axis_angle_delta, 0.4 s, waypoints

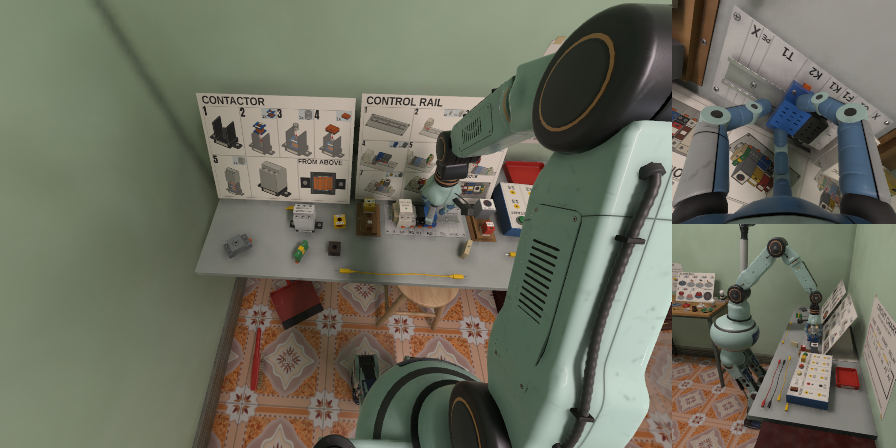R 466 -55 37, 1 -11 -99, -2 99 -11, 36, tips 0 -25 145, 26 9 144, -24 9 145. Base. Camera 37 213 673, 51 2 -86, 4 -100 0

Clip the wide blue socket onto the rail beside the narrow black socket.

position: 0.0 0.1 0.5; rotation: -0.89 0.45 -0.07 0.5; gripper: 4.6; thumb: 0.0 -0.8 0.1; index: 0.3 0.6 0.2; middle: -0.5 0.7 0.2
